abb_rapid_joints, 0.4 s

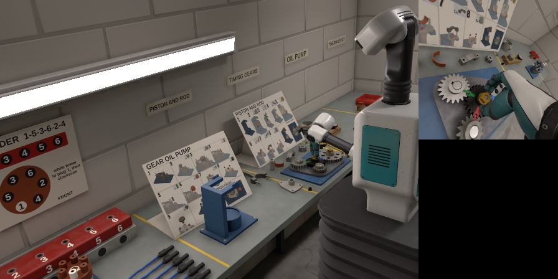R joints 18 29 87 1 -79 48, 497 -492 892, 0 0 -100, 64 -77 0, 37, tips 15 20 125, 24 73 126, 7 73 125, -10 40 66, -22 40 60. Torso joints 390. Base. Camera -345 1012 1695, 66 -65 -38, -72 -69 -9
MoveAbsJ [17.8,28.9,86.8,0.8,-79.0,47.5], vmax, fine, tool0;
g_MoveTo 37.5;
Set_thumb [14.7,20.3,124.6];
Set_index [23.9,72.7,125.6];
Set_middle [6.7,72.8,125.0];
Set_ring [-10.2,40.2,66.3];
Set_little [-21.7,39.6,59.6];
Set_torso [389.8];
Set_base [0.0,0.0,0.0];

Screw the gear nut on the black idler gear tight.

MoveAbsJ [14.6,33.7,89.5,12.0,-73.1,36.1], vmax, fine, tool0;
g_MoveTo 37.9;
Set_index [23.7,73.5,125.6];
Set_middle [6.7,73.2,125.5];
Set_ring [-10.3,40.2,65.5];
Set_little [-21.5,39.6,59.6];
Set_base [0.0,-0.1,0.0];
